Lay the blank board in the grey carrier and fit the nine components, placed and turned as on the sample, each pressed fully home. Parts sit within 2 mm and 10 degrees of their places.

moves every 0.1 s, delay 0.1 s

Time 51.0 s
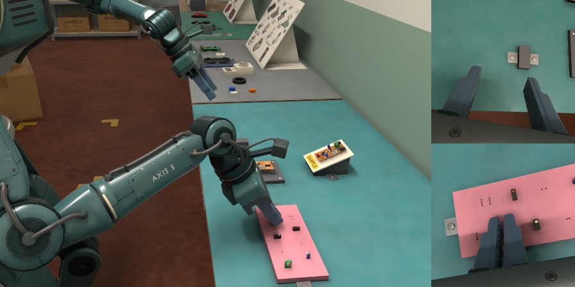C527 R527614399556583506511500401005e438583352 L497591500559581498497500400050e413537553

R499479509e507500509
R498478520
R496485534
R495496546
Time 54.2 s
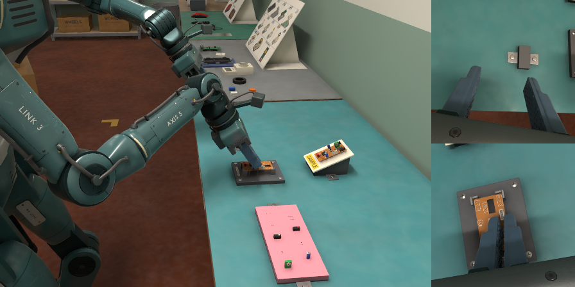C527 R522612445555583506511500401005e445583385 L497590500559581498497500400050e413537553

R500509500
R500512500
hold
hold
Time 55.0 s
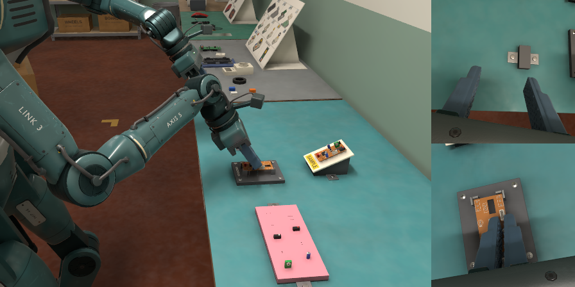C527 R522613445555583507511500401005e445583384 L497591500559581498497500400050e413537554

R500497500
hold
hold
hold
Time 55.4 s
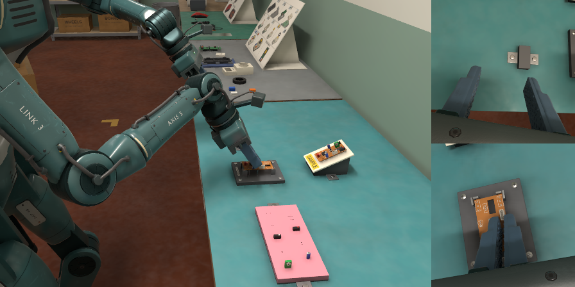C527 R522612445555583506511500401005e446582385 L497590500559581498497500400050e413537554

R500501500
R500503500500500500510
R500503500500500500505
hold
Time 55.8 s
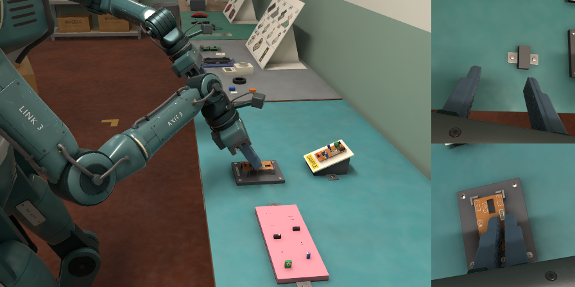C527 R522613445555583506511500401010e446582385 L497590500559581498497500400050e413537553

hold
R500500500
R500493499
R501486497500500500510
R504483487
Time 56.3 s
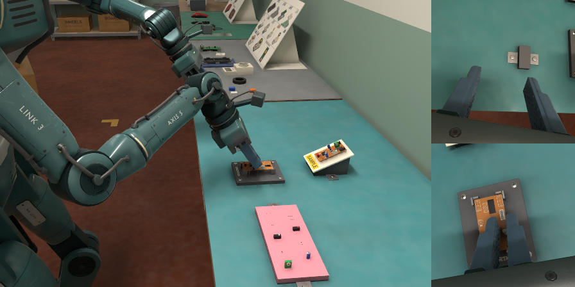C527 R522610445555583506511500401014e446582384 L497591500559581498497500400050e413537553

R506486475
R509493462e499502476
R512498454e497502470
R513501451e497501467
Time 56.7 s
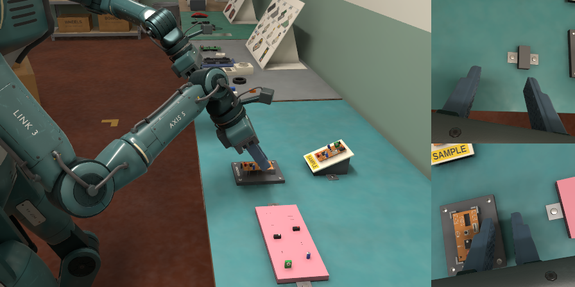C527 R526606429555583506511500401020e446583374 L497590500559581498497500400050e413537553

R513501451e497499466
R512501451e497498467
R513501451e496496468
R513501450e496495469
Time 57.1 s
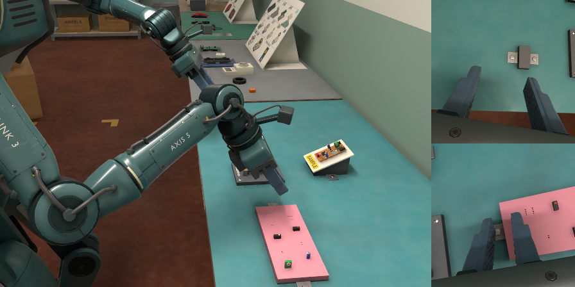C527 R531607410555583507511500401020e445582363 L497591500559581498497500400050e413537553

R512501451499500499500e496494471
R511501457
R509503463
R508505469
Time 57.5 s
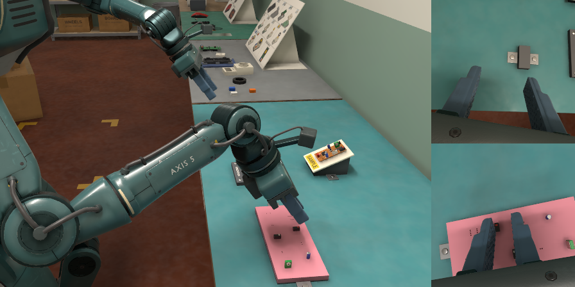C527 R536607390556583506511499401020e444580350 L497590500559581498497500400050e413537554

R507507474e498493482
R505507478e500490481
R504506483e500492486
R502504491
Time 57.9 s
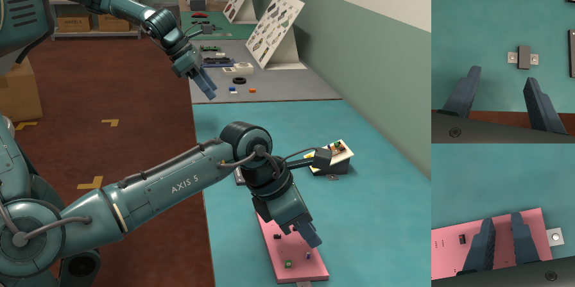C527 R539610378556583506511499401020e443575340 L497590500559581498497500400050e413537554

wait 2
R500500500
R500501500
R500506500
R500510501
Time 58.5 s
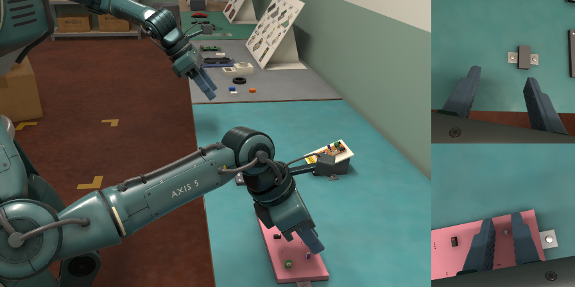C527 R540611378556583506511499401020e443575340 L497591500559581498497500400050e413537553

R500511501501501500500
R500509500
R500506500500500500500
R500502500
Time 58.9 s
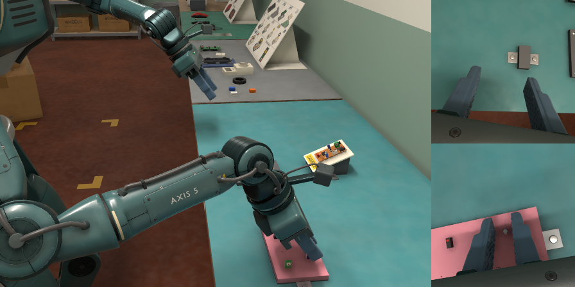C527 R539616378555583506510500401020e442576341 L497591500559581498497500400050e413537553

R500500500
R500500500500500500480
hold
hold
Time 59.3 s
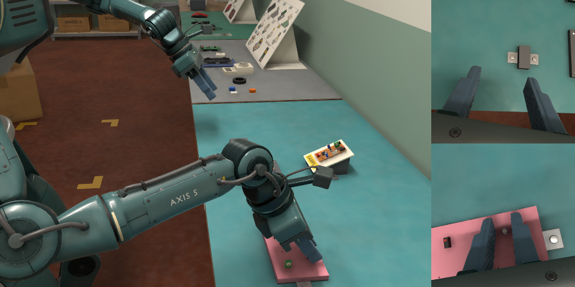C527 R539616378555583506511500401010e442576341 L497591500559581498497500400050e413537553

hold
hold
hold
R500491500
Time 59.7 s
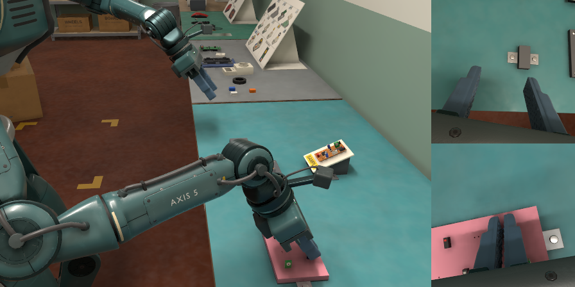C527 R539616378555583506511500401005e442576341 L497591500559581498497500400050e413537553

R499482502
R498478512
R496479524
R493487539e507507522
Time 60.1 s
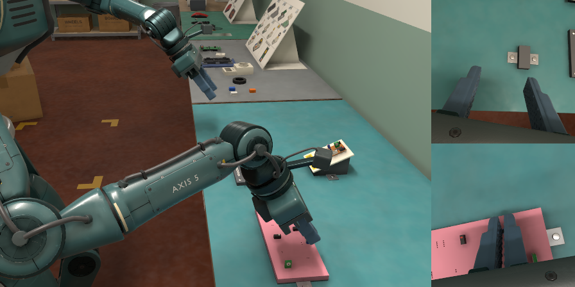C527 R539608382556583506511500401005e444575341 L497590500559581498497500400050e413537553

R491496550e506511531
R490500554e507510533
R490500554e507507534
R490500554e506506536
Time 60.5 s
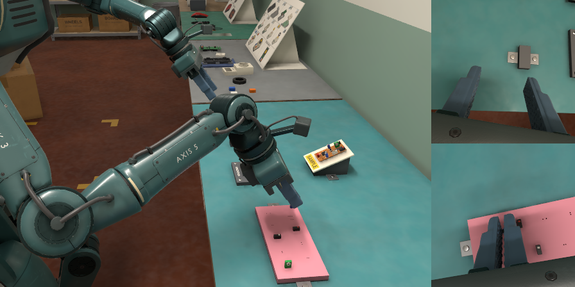C527 R535606403556583506511500401005e447579352 L497591500559581498497500400050e413537553

R490500554
R490501554
R490501554
R490500554
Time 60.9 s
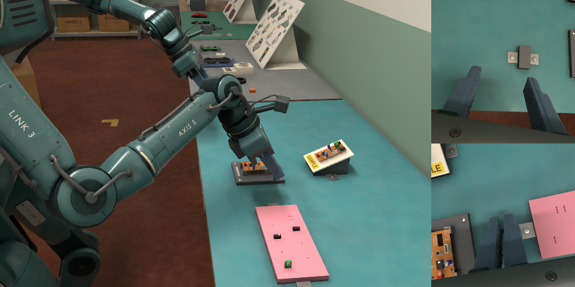C527 R529606430555583506511500401005e451580373 L497591500559581498497500400050e413537553

R491500552e502497540
R492502546
R493504538
R495510522
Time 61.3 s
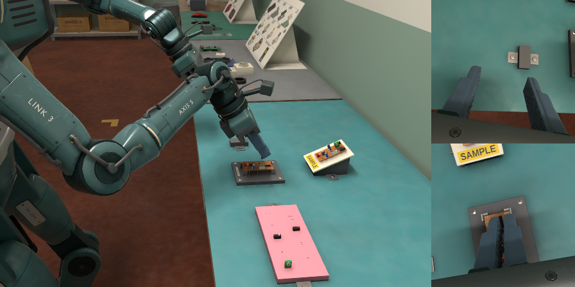C527 R526607450555583506511500401005e452578388 L497591500559581498497500400050e413537553

R498514509
R499511502500500500500
hold
hold
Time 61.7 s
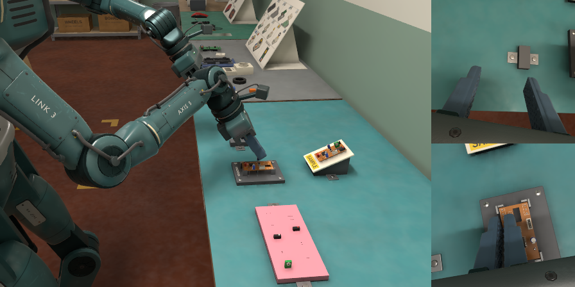C527 R525611453556583506511500401005e451578390 L497591500559581498497500400050e413537553

hold
R500501499
R501503500
R501504500
R500503500
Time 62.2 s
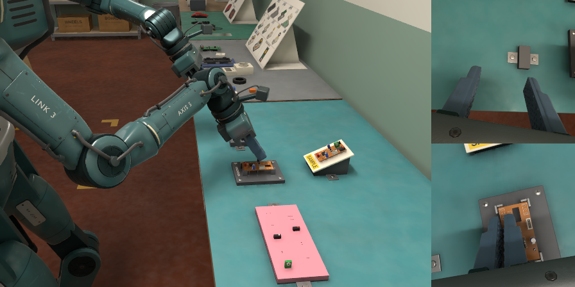C527 R525612453556583506511500401005e451578390 L497591500559581498497500400050e413537553

hold
R500501500
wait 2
R500504500
R500506500
R500509499
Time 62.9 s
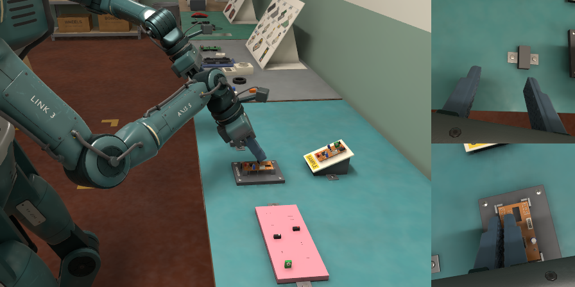C527 R525612453556583506511500401005e451578390 L497590500559581498497500400050e413537553

R500512499
hold
hold
R500507499
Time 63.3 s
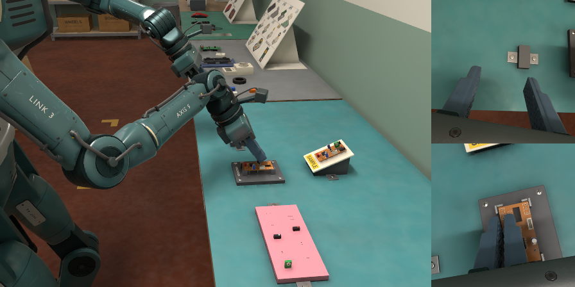C527 R525613453557582506511500401005e450579389 L497590500559581498497500400050e413537553

R500503499
R500500499
R500498499
R500497499
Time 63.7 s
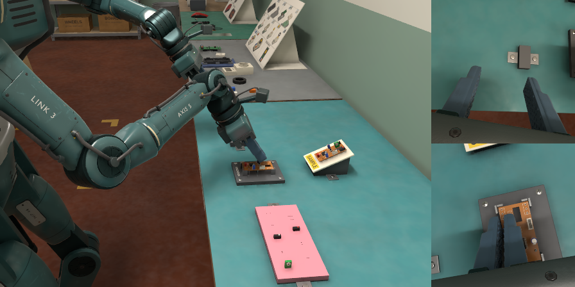C527 R525613453556583506511500401005e451578389 L497591500559581498497500400050e413537554

hold
hold
hold
R500502500
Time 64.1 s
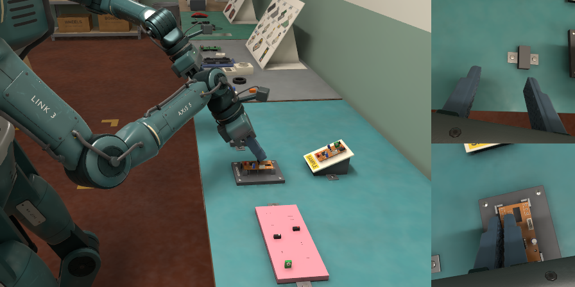C527 R525612453556583506511500401005e451578389 L497590500559581498497500400050e413537553

R500504500500500500510
R500503500500500500505
hold
hold
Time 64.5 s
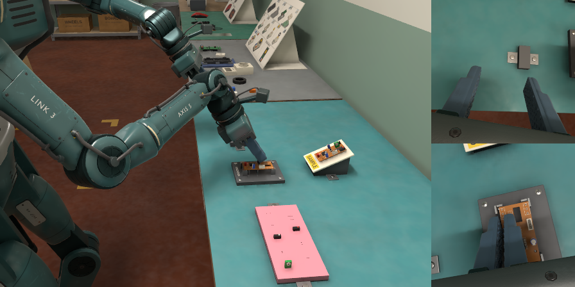C527 R525613453556583506511500401005e451578389 L497590500559581498497500400050e413537553

hold
hold
R500500499
R500493499
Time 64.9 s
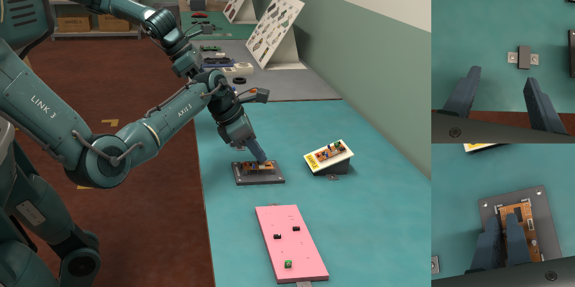C527 R525613453556583506511500401009e451578389 L497591500559581498497500400050e413537553

R500486497500500500511
R502483488
R505486476
R508493464e498505475
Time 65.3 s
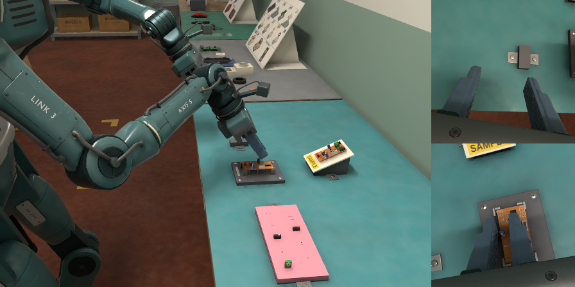C527 R526607449556583506511500401020e452578385 L497591500559581498497500400050e413537553

R509499455e495506469
R509501451e495504465
R510501451e496502464
R510502451e496500465
